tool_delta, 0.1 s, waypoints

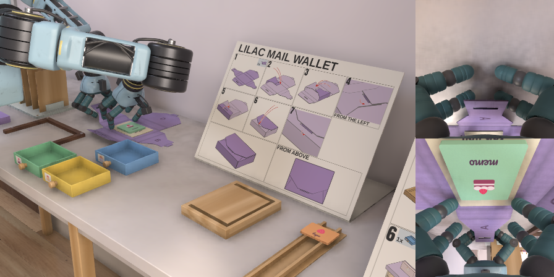R -249 501 1364, -37 85 37, -71 0 -71, 64, tips 19 -40 124, 19 40 124, -19 40 124, -19 -40 124. L -330 526 1445, -1 100 1, 71 0 71, 22, tips 19 18 109, 19 -19 109, -19 -20 109, -19 20 109. Base. Camera 521, 0 38 92, 100 0 0

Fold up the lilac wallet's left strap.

R504500505500499500498t500500501i500498501m500500500r500500500 L493501485500488500495t500498500i500503500m500502500r500497500 B500500500
